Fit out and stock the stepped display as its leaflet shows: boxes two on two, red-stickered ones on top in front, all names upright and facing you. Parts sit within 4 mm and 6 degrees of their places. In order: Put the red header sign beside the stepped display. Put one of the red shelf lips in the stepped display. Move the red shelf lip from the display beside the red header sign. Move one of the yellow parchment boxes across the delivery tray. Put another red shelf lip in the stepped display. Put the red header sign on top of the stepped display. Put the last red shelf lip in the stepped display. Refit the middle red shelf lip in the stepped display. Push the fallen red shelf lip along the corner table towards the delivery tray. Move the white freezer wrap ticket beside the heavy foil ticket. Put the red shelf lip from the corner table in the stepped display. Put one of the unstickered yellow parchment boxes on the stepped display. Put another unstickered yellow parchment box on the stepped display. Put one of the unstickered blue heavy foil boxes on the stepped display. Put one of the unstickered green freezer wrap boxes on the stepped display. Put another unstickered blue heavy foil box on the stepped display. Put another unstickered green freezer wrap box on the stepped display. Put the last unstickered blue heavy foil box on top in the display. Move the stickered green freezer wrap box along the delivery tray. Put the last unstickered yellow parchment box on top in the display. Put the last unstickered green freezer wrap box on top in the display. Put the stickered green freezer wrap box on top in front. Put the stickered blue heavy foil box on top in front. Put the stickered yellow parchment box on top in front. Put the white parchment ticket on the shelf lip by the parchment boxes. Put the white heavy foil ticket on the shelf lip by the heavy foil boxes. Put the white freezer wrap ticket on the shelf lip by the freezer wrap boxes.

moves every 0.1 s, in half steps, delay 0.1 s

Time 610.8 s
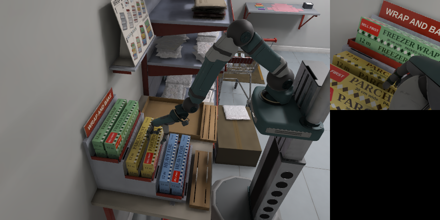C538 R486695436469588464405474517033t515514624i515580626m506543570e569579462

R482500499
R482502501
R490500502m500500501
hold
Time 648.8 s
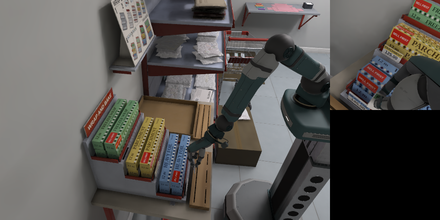C538 R530706412494594465400497508000t514540624i516554626m507543566e604583446

R433404488488510512500
R423414490488508514500
R413422494489508516500
R406434498491506518500
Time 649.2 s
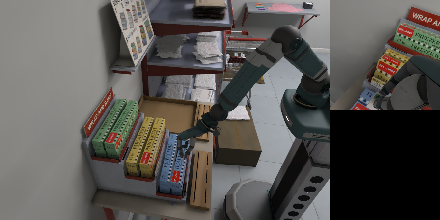C538 R514687409483589458402489515000t515540625i516554626m507545564e607579449

R400442501492506522500
R396450501492506524500
R393458504492506524500
R390466509492506524500
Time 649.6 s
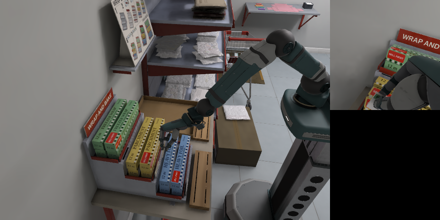C538 R492676409468583455405475520000t515540625i516554626m507545564e601585449

R388476511492506524500
R390488513492506522500
R399506515494506520500
R419520515495504515500
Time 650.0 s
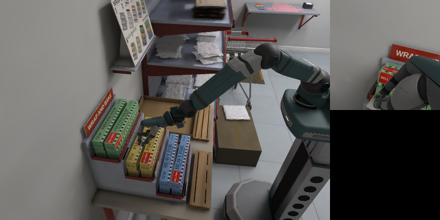C538 R469673411455576453411463525000t515540625i516554626m507545564e592600450

R447532512498504511500
R473528509499502506500
R489516506
hold
